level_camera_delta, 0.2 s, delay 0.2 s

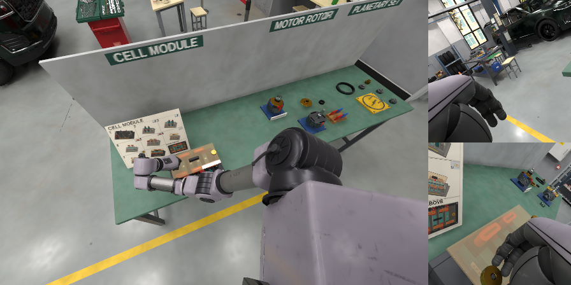R -228 832 348, 0 100 1, 79 -1 62, 22, tips 9 29 123, 22 68 125, 5 62 122, -12 43 55, -28 40 51. L -121 729 -325, -27 94 19, 95 29 -9, 42, tips 15 -18 124, 23 -75 125, 5 -75 125, -13 -76 122, -34 -76 109. Base. Camera 1787, 0 86 52, 100 0 0

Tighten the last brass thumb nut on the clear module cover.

R494461504513479514513t505492501i500507500m500510502r500499505l500499505 L500500500500500500501t500500500i500500500m500501500r500500500l500500500 B500500500
